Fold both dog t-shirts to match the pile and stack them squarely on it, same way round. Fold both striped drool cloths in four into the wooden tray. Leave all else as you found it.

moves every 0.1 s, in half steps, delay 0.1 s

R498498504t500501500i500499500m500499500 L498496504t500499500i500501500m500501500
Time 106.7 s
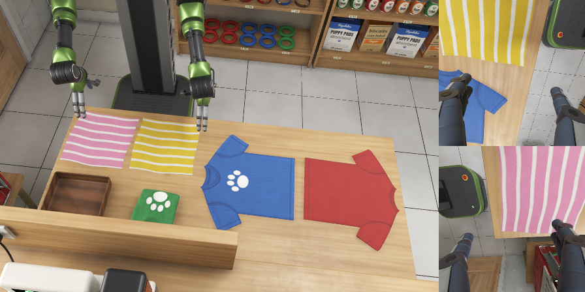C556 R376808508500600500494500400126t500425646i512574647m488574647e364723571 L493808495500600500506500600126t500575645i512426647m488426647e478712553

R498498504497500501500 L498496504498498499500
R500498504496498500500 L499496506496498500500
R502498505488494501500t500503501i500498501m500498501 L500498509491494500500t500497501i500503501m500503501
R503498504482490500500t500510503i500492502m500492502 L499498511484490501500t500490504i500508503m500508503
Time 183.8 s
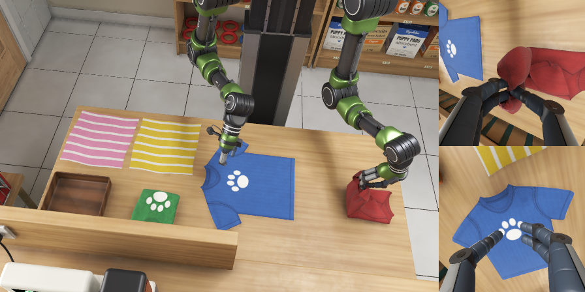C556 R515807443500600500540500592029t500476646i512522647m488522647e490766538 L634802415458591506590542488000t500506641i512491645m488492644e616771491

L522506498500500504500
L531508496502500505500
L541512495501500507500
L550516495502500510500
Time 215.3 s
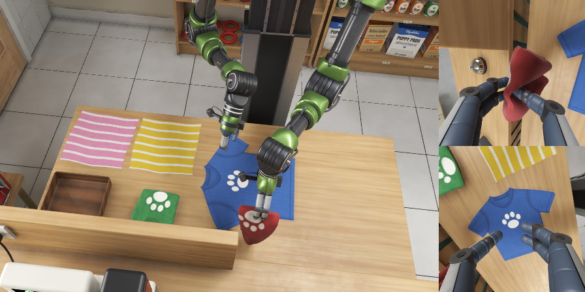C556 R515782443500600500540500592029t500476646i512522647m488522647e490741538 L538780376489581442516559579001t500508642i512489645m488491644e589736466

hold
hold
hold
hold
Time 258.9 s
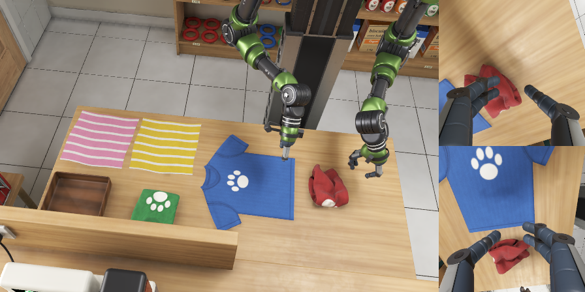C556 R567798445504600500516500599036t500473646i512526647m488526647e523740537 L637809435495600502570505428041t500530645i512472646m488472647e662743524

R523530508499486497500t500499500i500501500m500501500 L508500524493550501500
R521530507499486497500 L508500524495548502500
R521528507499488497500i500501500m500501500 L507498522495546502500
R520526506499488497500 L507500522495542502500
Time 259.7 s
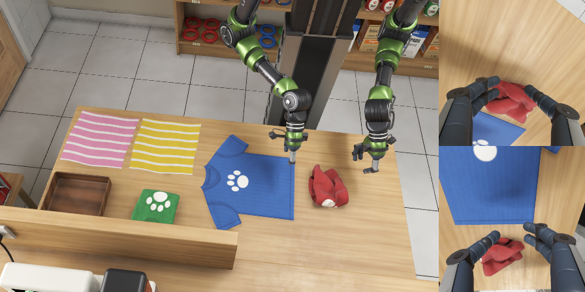C556 R573807447507600500503500600039t500472646i512527647m488527647e522740535 L639809441494600500528501404041t500530645i512472646m488472647e664738538

R510514503 L503498511496522503500
R508510502 L503498508499518502500
R505506503500496500500 L502500505499512502500
hold
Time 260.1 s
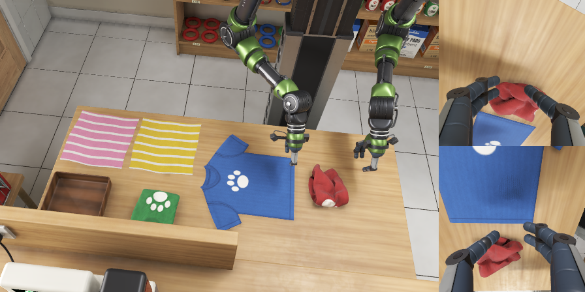C556 R575809447507600500500500600039t500471646i512527647m488527647e522740534 L640809443493600499517500401041t500530645i512472646m488472647e663736542

hold
hold
hold
R504502500499502497500 L496500503
R511504501t500501500 L494502503
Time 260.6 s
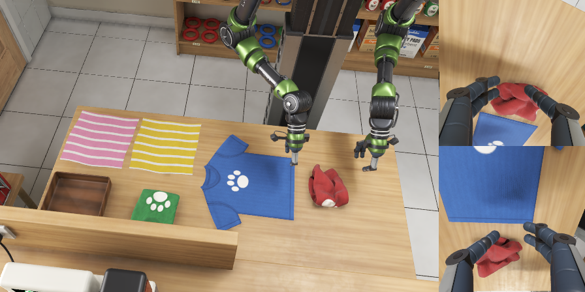C556 R575809447507600500499500600039t500471646i512527647m488527647e522740534 L640809443493600499515500401041t500530645i512472646m488472647e662736543

R520506504500502496500 L486506506499502502500t500496499i500503499m500503499
R531508505500502496500i500499500m500499500 L480510508500504504500t500498500i500502500m500502500
R544512507500504496500t500501500 L474512511499504506500t500496500i500503500m500503500
R553516507499504493500 L468516513500504509500t500499501i500501501
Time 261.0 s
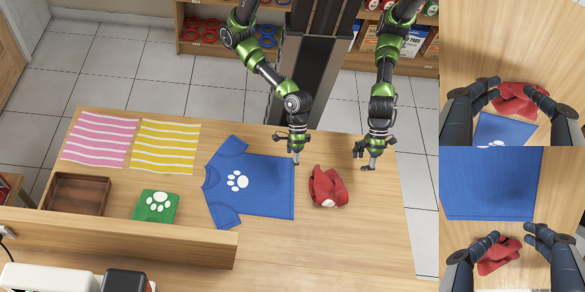C556 R577810448509600500500500600039t500472646i512527647m488527647e521741533 L638810444492600499514500401037t500527645i512474646m488474646e663735543

R561518509500506491500t500505499i500496499m500497499 L463518514500504509500t500497500i500503500m500503500
R565520509500506491500t500503500i500497500m500497500 L459520514500506509500t500499500i500501500m500501500
R567522510500506491500t500506498i500495499m500495499 L458522516500506509500t500496499i500504499m500503499
R567524510498506490500t500501500i500499500m500498500 L457524518499506511500t500499500i500501500m500501500
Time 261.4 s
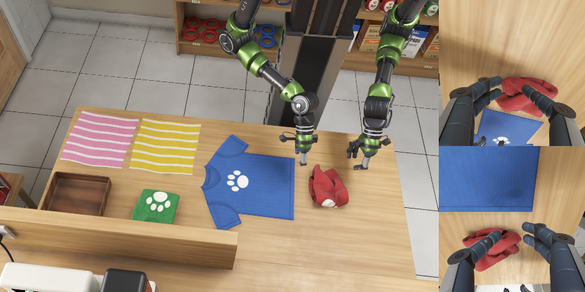C556 R586813449513599500503500600033t500475645i512524646m488525646e521742528 L633813446488599499512500401032t500525645i512476646m488476646e667735542

R564526511498506490500t500504499i500497499m500497499 L458526516499506511500t500496499i500503499m500503499
R562524510498506490500t500498501i500501500m500501500 L459526517499506511500t500500501i500500501m500501501
R556524509500504491500t500503500i500497500m500497500 L463526514498506508500t500497500i500503500m500502500
R550526508499504493500t500499501i500501501m500501501 L468526513499504506500t500501501i500499501m500499501
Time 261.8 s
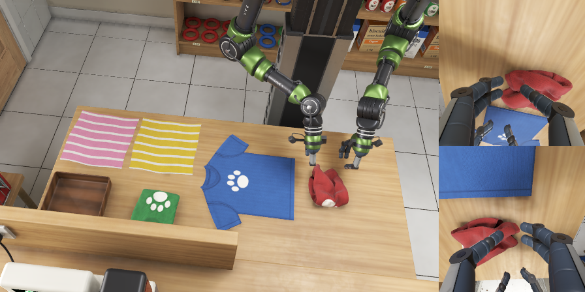C556 R596817450517599499506500600027t500478645i512522646m488522646e522743522 L627816448483598499508500400027t500522645i512478646m488478646e671735540

R537526506501502494500t500504499i500497500m500498500 L475524509499504506500
R527524505500502496500t500498500i500501500m500501500 L483524507i500499500m500499500
R516524504 L489524503
R506526501 L495526502
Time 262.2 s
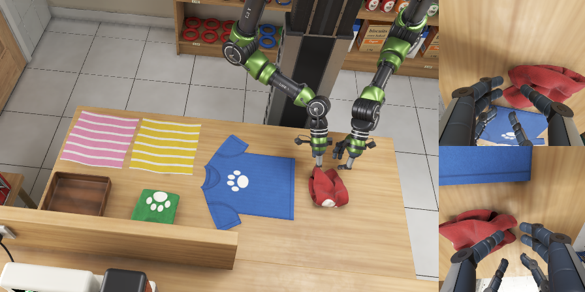C556 R603820451521598498507500600025t500479645i512521646m488522646e525744518 L622820449480598499506500400028t500523646i512478647m488478647e673736538

R502528501 L497526501
R500528500 L499528502
R500530500 L499530502
R499532502 L499532502
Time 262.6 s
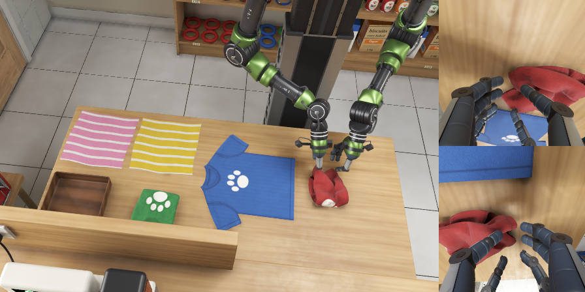C556 R604825451521598498508500600029t500477645i512522646m488522646e526745517 L622824450479598499506500400028t500523646i512478647m488478646e673737536

R500532500 L500534500
R499532502 L500532500
R499530502 L500530500
R499530502 L500528500
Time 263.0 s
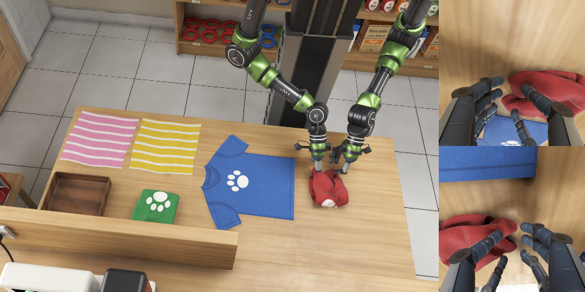C556 R604830451521598498508500600029t500476645i512522646m488523646e527745516 L621830450479598499506500400028t500523646i512478647m488478646e672737535

R500526500 L499526502
R500522500 L499522502
R500516500 L499516502
R500512500 L500512500
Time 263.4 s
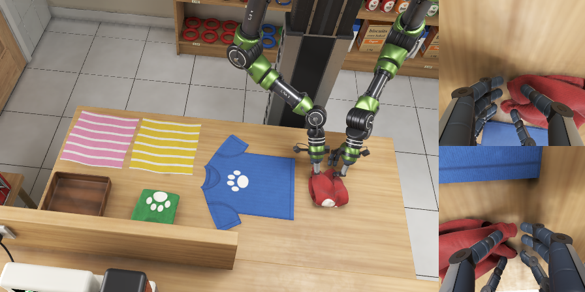C556 R604834452521598498508500600029t500476645i512522646m488523646e529745515 L622834450479598499506500400028t500523646i512478647m488478646e671738533

Rt500500501
hold
Lt500501500
hold
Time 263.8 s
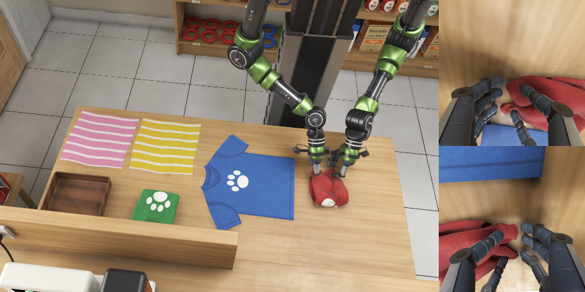C556 R604835451521598498508501600028t500478645i512522646m488523646e529745515 L621835450479598498506500400028t500523645i512478646m488478646e671738533

hold
Rt500498501
R497506501t500501500i500499500m500499500 Lt500499500i500501500m500501500
R498508499t500507498i500494499m500495499 L499504497t500493498i500506499m500505499
R497508496t500501500i500499500m500500501 L501506494t500488496i500510497m500509497
R498508495t500505499i500496499m500496499 L502506492t500483494i500514496m500513496
R497506494t500509497i500493498m500493498 L502504492t500487495m500511497
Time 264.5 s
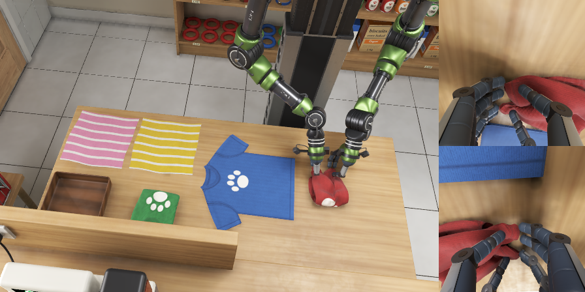C556 R604835451521598498508501600022t500481644i512519646m488520646e529745515 L621835449479598498506500400018t500517643i512482645m488482645e670739532

R497506492t500515495i500487496m500487496 L499502493t500495499i500505499m500505499
R497506494t500514494i500488496m500488496 L499500493t500498501i500503500m500503500
R498504495t500511496i500490497m500490497 L499500493t500498501m500503500
R499502493i500493498m500492498 L500500491t500497500i500503500m500504500
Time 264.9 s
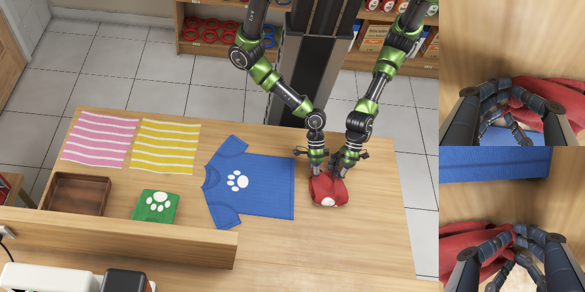C556 R604836450521598498508500600000t500493640i512510643m488511643e530746515 L622836448479598499506500400000t500506640i512491643m488490643e669739532

R499500493t500507498i500493498 L500500491t500496499i500504499m500505499
R497502492t500508498i500492498 L500500491t500501501i500500501m500502500
R498502490t500508497m500492497 L500500491i500500501
R498502490t500509496i500491497m500491497 L500502491t500499500i500501500m500503499
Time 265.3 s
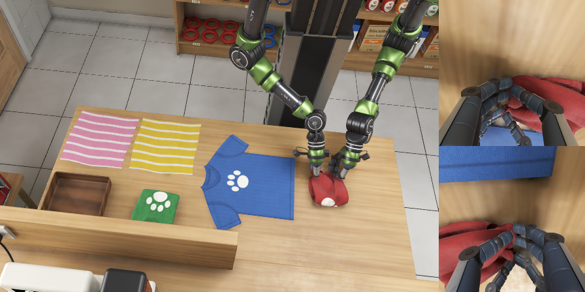C556 R604836449521598498508500600000t500494641i512510644m488510644e531746515 L622836447479598499506500400000t500506641i512492644m488490644e668740531

R498504490 L500502491t500497499i500504499m500505499
R498504490 L500502491t500495498i500505499m500506498
R498504490t500509496 L500502491t500493497i500506498m500508497
Ri500490497m500490496 L500502491t500491496i500507497m500509496
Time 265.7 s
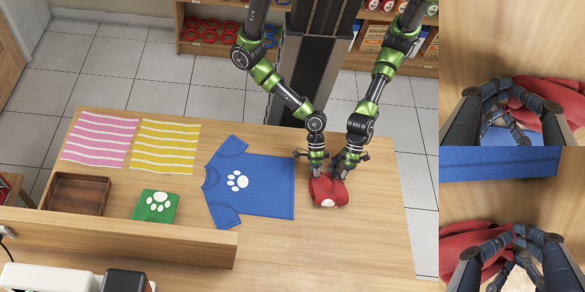C556 R604836447521598498508500600000t500494641i512510644m488510645e531746514 L622836446479598499506500400000t500506642i512493644m488491645e667740531

R498504495 Lt500490495i500509497m500511496
hold
hold
Rt500510496 Lt500490495
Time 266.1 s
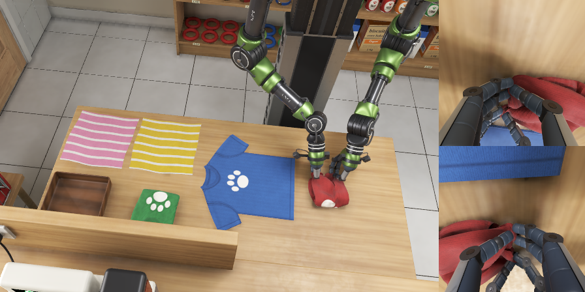C556 R604836446521598498508500600000t500494641i512509644m488510645e532746514 L622836444479598499506500400000t500505641i512494644m488492645e667740530

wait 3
Ri500489496m500489496
hold
R498502499t500510495 L500500500
R497500496 L501498498
R496494495500498500500 L502492496501502498500
R495486493502496501500 L503484495501504498500t500490496
R493476492502494501500 L503476495501506498500t500496499i500503499m500506498
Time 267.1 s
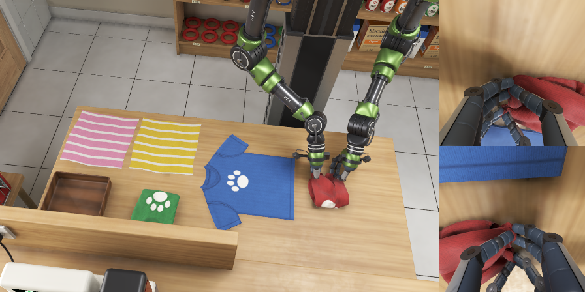C556 R603835446521598499507500600000t500494642i512509645m488509645e532746514 L622835444479598499505500400000t500505642i512495644m488492645e666740531

R492468489501494503500t500507497i500492497m500493497 L504468493501506498500t500499500i500501500m500503499
R493464487501494503500t500502500i500497499m500497499 L505464491504506497500t500498500m500504499
R491462486503494504500t500501500m500498499 L506460489504506497500
R492460485503494504500t500502500 L507460488504506497500i500502499
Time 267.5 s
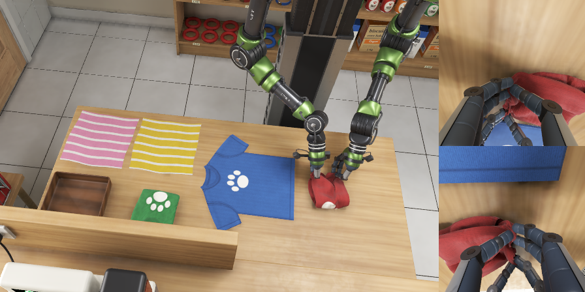C556 R602831444520598500504499600000t500494642i512509645m488509645e531746515 L623831443480598501502501400000t500505643i512494645m488491646e666740532

R493458483504494502500 L505458487502506496500t500497499i500503499m500505498
R494458481504494502500m500497499 L505460487502506496500
R494460481504496502500i500496499 L505460487504504497500
R495462479t500503499 L504462484
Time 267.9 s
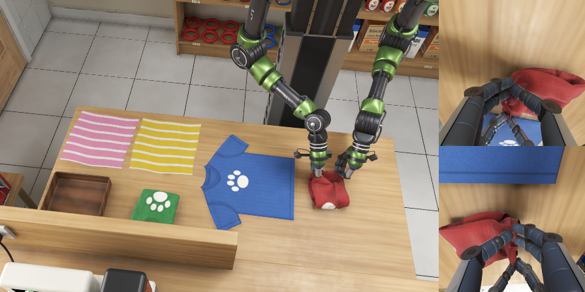C556 R601825441519598503501497600000t500493643i512509645m488509645e532746516 L624824441482598503499503400000t500505643i512494645m488491646e664740532

R496462478504498502500 L503462481503502499500
R498460474504498502500m500496499 L501462476505502498500
R498460470506498501500 L501460471
R496458464506498501500 L503458465505502498500
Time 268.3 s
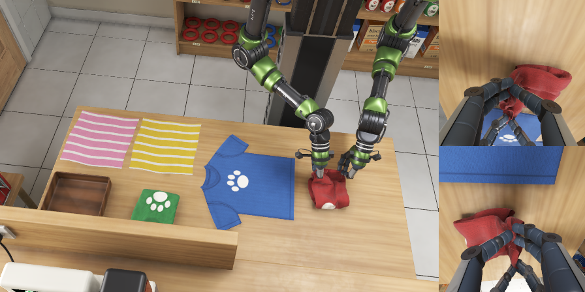C556 R601819438517598505500495600000t500493643i512509645m488509645e533746515 L624819438483598505498505400000t500505643i512494645m488491646e663740532

R496456460506500501500t500504499i500496499 L502456462507500499500
R496454457506500501500 L502454458507502499500
R496454455506500501500 L501454455507500499500
R496454455508498502500i500495498m500496498 L499454454507502499500
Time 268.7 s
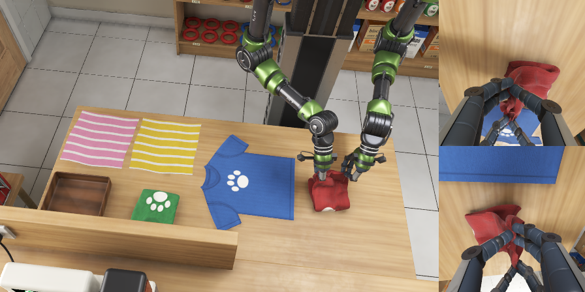C556 R600812432517598508500492600000t500494643i512509646m488509646e536746512 L625812432483598509498508400000t500505643i512494645m488491646e660742527

R496456455508498502500t500504498 L500454453508502497500
R496456455508498502500 L499456454508502497500
R496458457506498501500 L501458455507502499500
R497462458506498501500 L500462457507500499500
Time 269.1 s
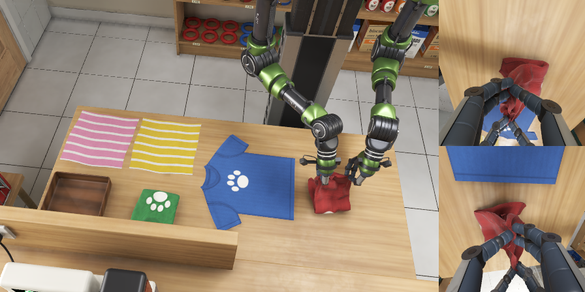C556 R600805425516598512499488599000t500494643i512509646m488509645e541747507 L625805425484598513497512401000t500505643i512494645m488491646e656744520

R497466462506498501500 L500464462507500499500
R497470467 L500468466
R496474473504500500500 L499472472504502500500
R497478480504500500500 L500480478
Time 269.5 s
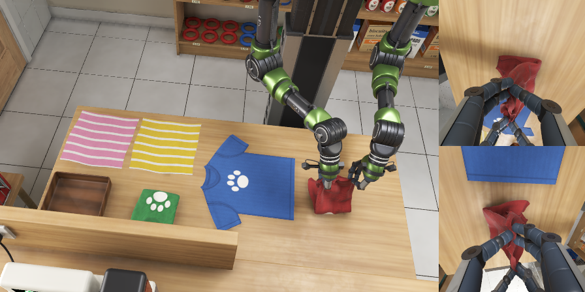C556 R599800418516598515498485599000t500494643i512509646m488509645e544746501 L625800418484597516497516401000t500505643i512494645m488491646e654746512

R499484486 L500486487503500499500
L500492491
L499494497
hold
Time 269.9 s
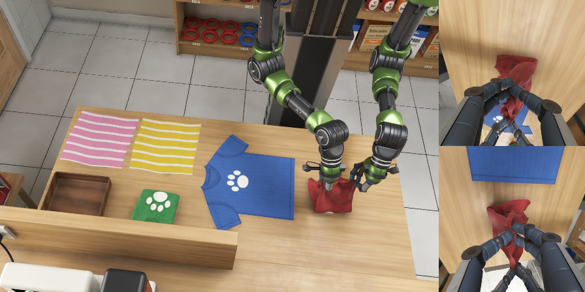C556 R599798416516597517498483598000t500494643i512509646m488509645e546746498 L625798416485597517496517402000t500505643i512494645m488491646e653746508

R499498502 L499498502
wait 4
L499498502
L498498504
hold
hold
hold
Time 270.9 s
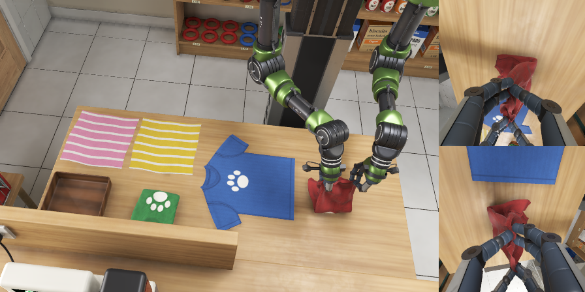C556 R599798416516597517498483599000t500494643i512509646m488509645e546746498 L625798416485597518497517402000t500505643i512494645m488491646e653746508

R498498499 L498498499
R498498495498500499500 L500498496
R498498487496500500500 L501498489497500501500
R498496483 L502496483496500500500
R497496476493500501500 L501496476492498498500
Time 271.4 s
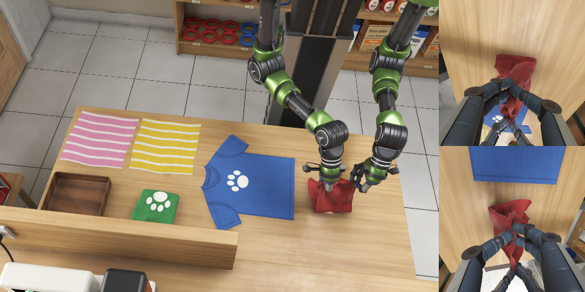C556 R599798415516597516498484599000t500494643i512509646m488509645e546746498 L625798415485597517496517401000t500505643i512494645m488491646e653746507

R497494471493500501500 L502494470491498500500
R495494466490500502500 L503494465489496499500
R495494461490500502500 L503494463489496499500
R494496461487500502500 L502496462488496498500
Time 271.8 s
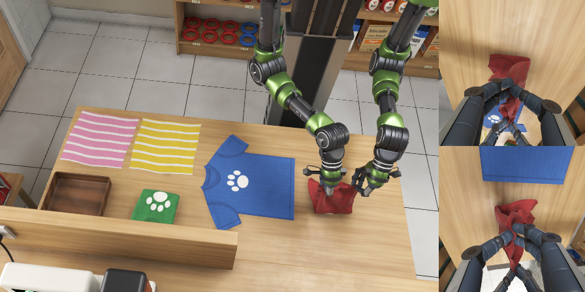C556 R598797410515598512498488599000t500494643i512509646m488509645e547746496 L625797410485598513498512401000t500505643i512494645m488491646e652746505

R495496459487500502500 L502496462488498498500
R495496461487500502500 L501496464488498498500
R496496464488500501500 L501496464488498498500
R498500465488500501500 L500500466488498498500
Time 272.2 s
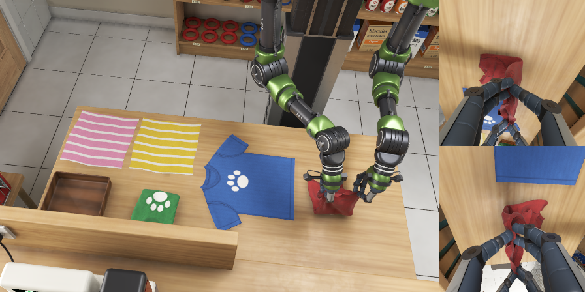C556 R598797403514599507498494600000t500494643i512509646m488509645e548745494 L626797404486599506499506400000t500505643i512494645m488491646e652747503

R497504467487502500500 L500504466487498500500
R496508464486502501500 L500508466487496500500
R497514462484502501500 L499512463485496499500
R496520460482502500500 L500520462483496498500
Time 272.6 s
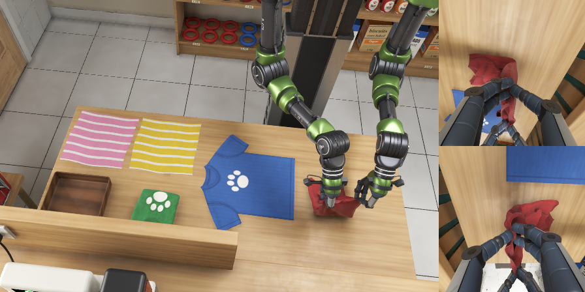C556 R597798398514599500499500600000t500494643i512509646m488509645e549745492 L626797398486599499501500400000t500505643i512494645m488491646e651747501

R497524458481502501500 L498524461480496499500
R496530460481502501500 L499530459480496499500
R496532460481500501500 L499532459480496499500
R498534461479500500500 L500534462480498499500
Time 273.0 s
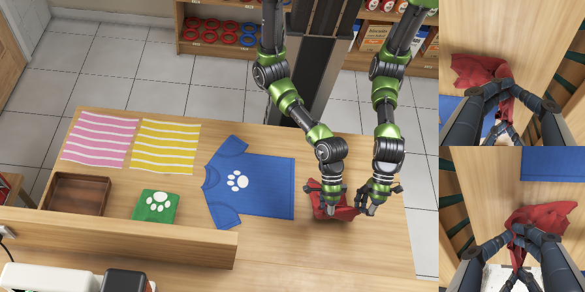C556 R597801391513599491500510600000t500494643i512509646m488509645e550745490 L626801391487599490503490401000t500505643i512494645m488491646e651747499

R498536461479502500500 L500536462480498499500
R497536462479502500500 L499536463480498499500
R499534463482502500500 L499534463482496500500
R497532467482500500500 L499532468482496500500
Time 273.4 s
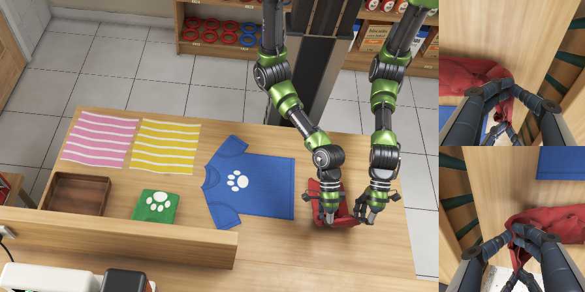C556 R597807384513597481500520598000t500494643i512509646m488509645e550744489 L626807385488597480504481402000t500505643i512494645m488491646e651747497

R498530470484500501500 L500530470484498501500
R498528474486502501500 L499528477487498500500
R500524479488502501500 L499524481489498499500
R499518484491502500500 L499518486491498500500
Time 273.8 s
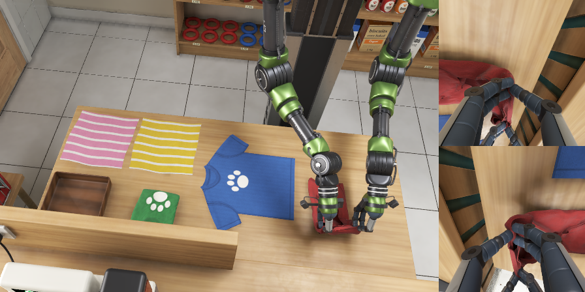C556 R597812379513595473501527596000t500493643i512509646m488509645e551744487 L626812380488595472506473404000t500505643i512494645m488491646e650746495

R500512491494500499500 L498512490
L499506493496500500500
R498502499
hold
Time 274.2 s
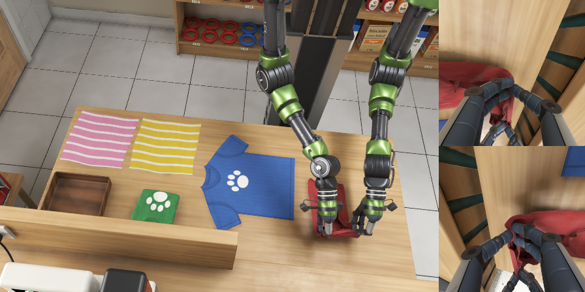C556 R597814377513594470501530595000t500493643i512509646m488509645e552743485 L626814378489594469506470405000t500505643i512494645m488491646e650746494

L501498503
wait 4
R500494504 L500494504
R500488509 L500490509
R501480516 L499480515
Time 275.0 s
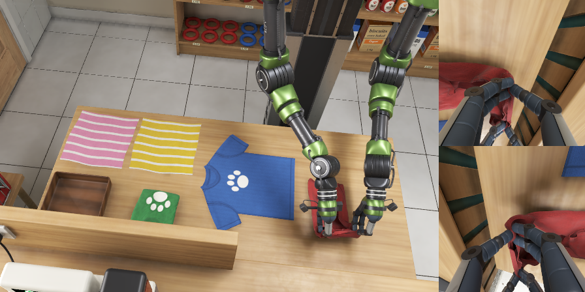C556 R597814377513594470501531595000t500493643i512509646m488509645e552743485 L626814378489594469506469405000t500505643i512494645m488491646e650746494

R499472524 L500472522
R499464531500502500500 L499464529
R499458536 L499458536500502500500
R498454542 L499454540
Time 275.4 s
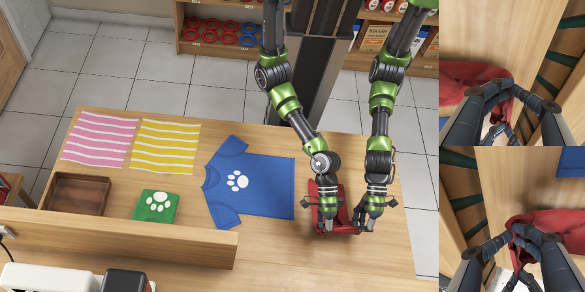C556 R597811380513594470501531595000t500493643i512509646m488509645e551744488 L626811380489594469506469405000t500505643i512494645m488491646e651747497

R497454544500502500500 L497454544
R497456548 L498456546500502500500
R500460547 L498462546
R500468547 L498468546
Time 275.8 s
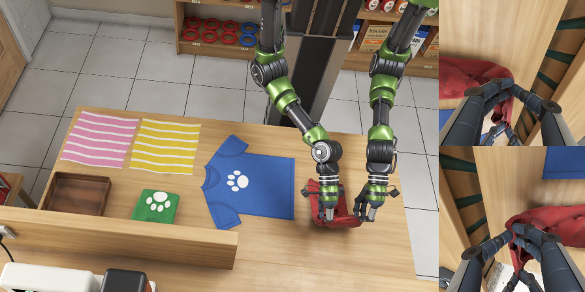C556 R596804386512594469502531595000t500493643i512509646m488509645e548746495 L626804386488594469505469405000t500505643i512494645m488491646e652746504

R500478547 L501476546
R501486546 L501486546498500499500
R500494547497502501500 L501494546
R500500547496502500500 L500502547496500500500
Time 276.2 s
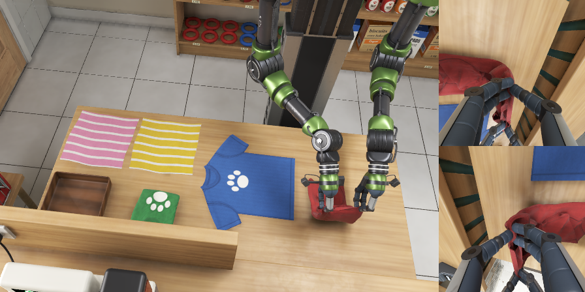C556 R596800393512594469503531595000t500493643i512509646m488509645e545746500 L626800393488594469505469405000t500505643i512494645m488491646e654746510

R499506549493502501500 L500504547494500499500
R501508550491500500500 L501508550491500500500
R501510550489500499500 L501508550490500502500
R503512551489500499500 L502512553488500501500
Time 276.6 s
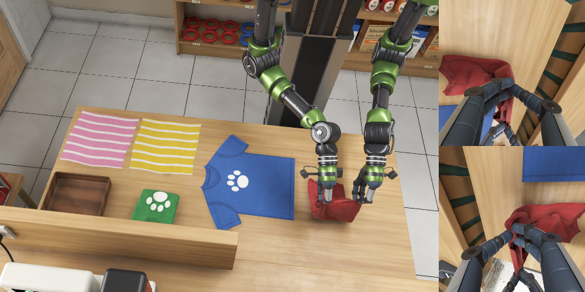C556 R596800400512593466503533594000t500493643i512509646m488509645e541747506 L626800400489593466505467406000t500505643i512494645m488491646e657745518

R501512550488502501500 L502514553488498501500
R501514550488502501500 L500514552487498500500
R501516550487502500500 L501516550487498500500
R502518548487502500500 L502516548488498501500
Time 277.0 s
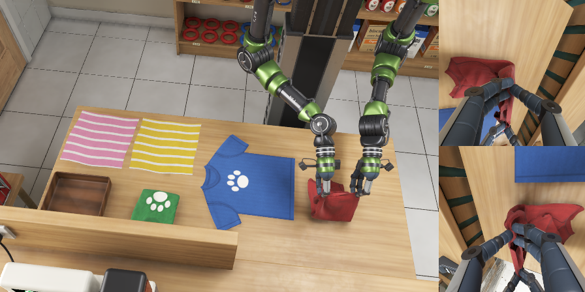C556 R597802407512591461504539592000t500493643i512509646m488509645e537746512 L626802408489591461505461408000t500505643i512494645m488491646e661743525

R500518547489500499500 L500518547488500501500
R501522546489500499500 L501522546491500500500
R499526545491500500500m500496499 L500528543491500500500
R502534544491502500500 L502536544491498500500m500505498
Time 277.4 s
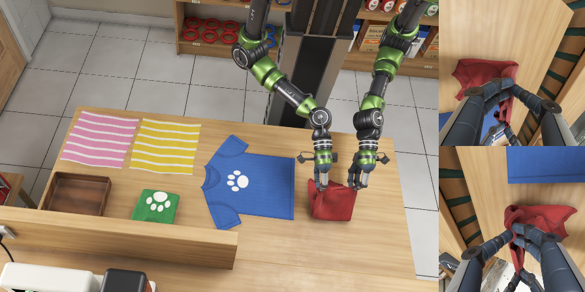C556 R597805414512589455505545589000t500493643i512509646m488509645e532746516 L626805415489589455506455411000t500505643i512494645m488491646e665740531

R502540544491502500500 L500542543491498500500
R501548546491502500500 L501548546489500499500
R501554546489502499500 L499554545488500501500
R501558546489502499500 L500556543488500501500
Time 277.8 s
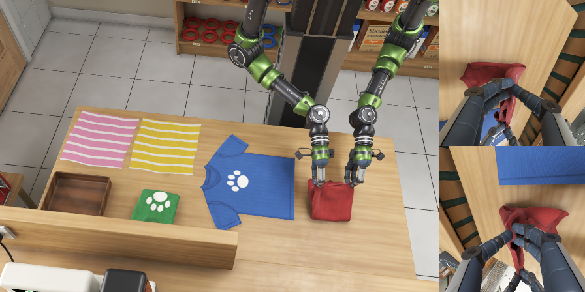C556 R597811421511586451505549587000t500493643i512509646m488508646e529745517 L626811421490587451506451413000t500505643i512494645m488491646e670738533

R500558543491502500500 L501558541490500502500
R500558538491502500500 L500556538491502500500
R499554536493502501500 L499554536493502501500
R501550532493502501500 L499548531493502501500
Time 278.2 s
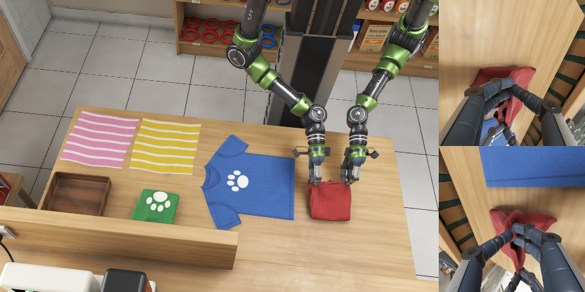C556 R597820427511584446507553584000t500493643i512509646m488508646e528745516 L626820427490584446507447416000t500505643i512494645m488491646e675738532

R501542528 L499542527
R500532521496502500500 L500532521496500500500
R499524515 L500524513
L500514509
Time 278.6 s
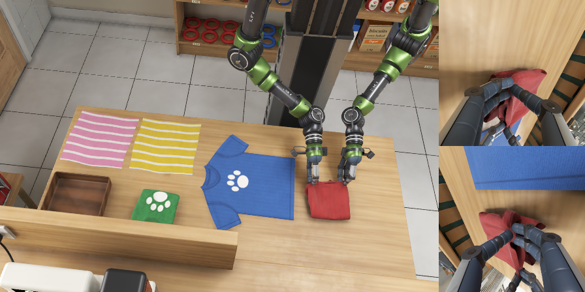C556 R597827432510582443507556582000t500493643i512509646m488508646e529746513 L626827432489582444506444417000t500505643i512494645m488491646e677738529

hold
hold
hold
hold
hold
